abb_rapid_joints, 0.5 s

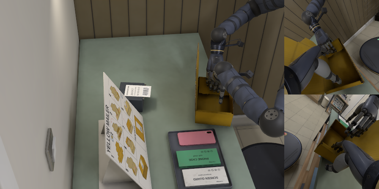R joints 41 35 -69 105 73 -57 -38, 394 -22 843, 0 4 -100, -7 100 4, 70, tips 15 15 125, 21 100 126, 4 99 125, -13 94 121, -27 81 109. L joints 46 59 -66 123 81 -55 -29, 379 132 920, 0 -1 -100, -13 99 -1, 96, tips 15 12 123, 21 -106 124, 4 -106 126, -12 -107 122, -28 -105 102. Torso joints 754. Base. Camera 419 1451 2017, 17 -74 -65, -98 -21 -1
T_ROB_R: MoveAbsJ [40.8,35.5,-68.9,105.5,73.1,-56.8,-38.3], vmax, fine, tool0;
T_ROB_R: g_MoveTo 69.6;
T_ROB_R: Set_thumb [15.5,15.3,124.8];
T_ROB_R: Set_index [21.3,100.3,125.7];
T_ROB_R: Set_middle [4.3,99.5,125.4];
T_ROB_R: Set_ring [-12.6,94.4,121.3];
T_ROB_R: Set_little [-27.3,80.7,108.8];
T_ROB_L: MoveAbsJ [45.5,58.9,-66.2,123.0,80.6,-54.5,-28.6], vmax, fine, tool0;
T_ROB_L: g_MoveTo 96.0;
T_ROB_L: Set_thumb [15.2,12.3,122.9];
T_ROB_L: Set_index [21.1,-106.1,124.1];
T_ROB_L: Set_middle [4.0,-106.3,125.6];
T_ROB_L: Set_ring [-12.4,-107.1,121.8];
T_ROB_L: Set_little [-28.5,-104.6,102.1];
Set_torso [753.6];
Set_base [0.0,0.0,0.0];

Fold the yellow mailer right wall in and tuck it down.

T_ROB_R: MoveAbsJ [40.8,35.4,-69.0,105.0,73.2,-57.1,-38.3], vmax, fine, tool0;
T_ROB_R: g_MoveTo 59.7;
T_ROB_R: Set_thumb [15.6,21.4,124.1];
T_ROB_R: Set_index [21.3,94.5,126.1];
T_ROB_R: Set_middle [4.3,95.4,125.3];
T_ROB_R: Set_ring [-12.6,92.8,122.2];
T_ROB_R: Set_little [-27.4,95.9,107.0];
T_ROB_L: MoveAbsJ [46.3,59.1,-65.6,123.6,81.5,-55.5,-28.1], vmax, fine, tool0;
T_ROB_L: Set_thumb [15.2,12.2,123.3];
T_ROB_L: Set_index [21.1,-105.3,124.4];
T_ROB_L: Set_middle [3.9,-106.6,125.7];
T_ROB_L: Set_ring [-12.5,-107.0,121.9];
T_ROB_L: Set_little [-28.9,-105.4,101.8];
Set_base [0.3,0.0,0.0];
